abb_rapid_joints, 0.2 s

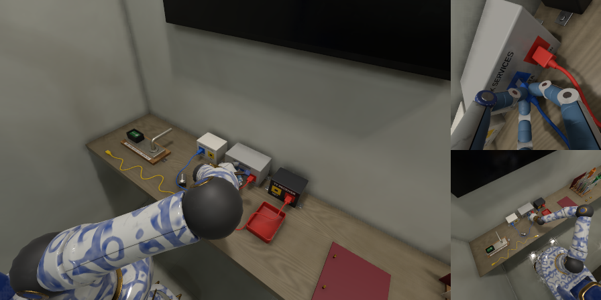R joints 52 62 58 120 31 -41 108, 641 -29 55, 77 2 -64, -64 -2 -77, 6, tips 0 -6 143, 13 5 145, -12 5 145. Torso joints 493. Base. Camera 127 -352 705, 61 45 -65, 62 -79 2
MoveAbsJ [51.7,61.6,57.9,119.9,30.9,-40.6,108.3], vmax, fine, tool0;
g_MoveTo 6.1;
Set_thumb [0.0,-5.8,143.1];
Set_index [12.9,5.2,144.9];
Set_middle [-12.4,4.9,145.0];
Set_torso [493.2];
Set_base [0.0,0.0,0.0];

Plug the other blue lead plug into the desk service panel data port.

MoveAbsJ [51.1,61.8,57.6,119.0,31.2,-40.3,108.0], vmax, fine, tool0;
g_MoveTo 9.9;
Set_thumb [0.0,-4.3,142.7];
Set_index [-17.1,-0.9,124.9];
Set_middle [17.5,-0.3,125.0];
